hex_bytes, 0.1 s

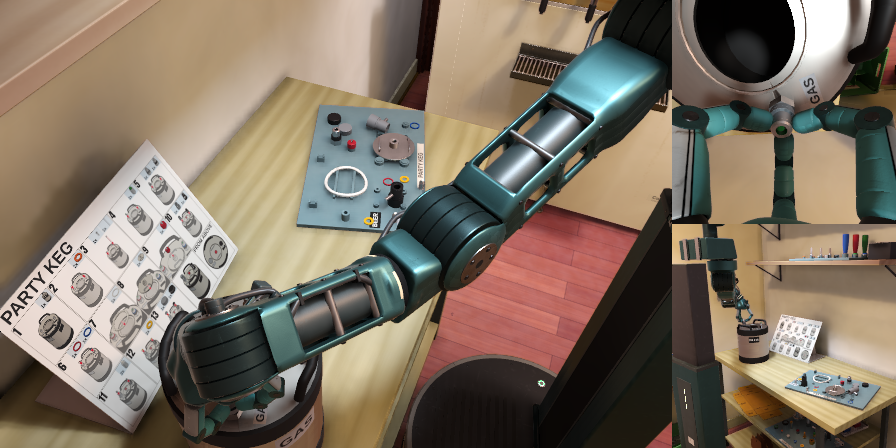R -125 653 309, 0 100 1, 54 1 -84, 15, tips 0 -20 137, 15 9 136, -9 5 136. Base. Camera 1705, 0 73 68, 100 0 0

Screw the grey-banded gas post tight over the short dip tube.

8098057FC8038175CBDF38007EF801814804801800800800800800800
